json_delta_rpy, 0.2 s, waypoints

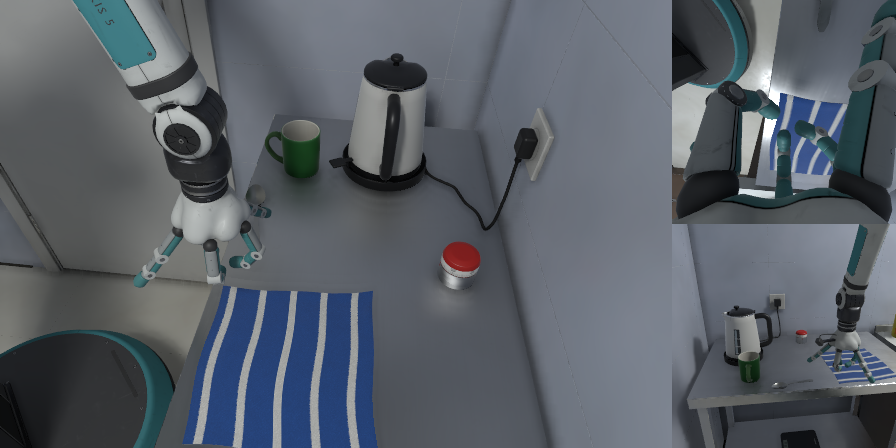R 412 -327 65, 0 0 -100, 5 -100 0, 26, tips 0 -21 132, 111 -36 131, 13 17 133, -13 17 133, -111 -36 131. Camera 243 -781 608, 47 53 -70, 77 -64 3

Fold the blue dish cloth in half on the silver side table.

{"arm": {"position": {"x": -1.5, "y": -1.1, "z": -26.4}, "rotation": {"roll": -0.1, "pitch": -0.4, "yaw": -2.0}, "thumb": {"thumb_x": 0.0, "thumb_y": -0.1, "thumb_z": -0.2}, "index": {"index_x": 2.4, "index_y": -0.9, "index_z": -2.5}, "middle": {"middle_x": -0.1, "middle_y": 0.5, "middle_z": -0.5}, "ring": {"ring_x": 0.3, "ring_y": -0.6, "ring_z": 0.3}, "little": {"little_x": -2.4, "little_y": -0.9, "little_z": -2.5}}}
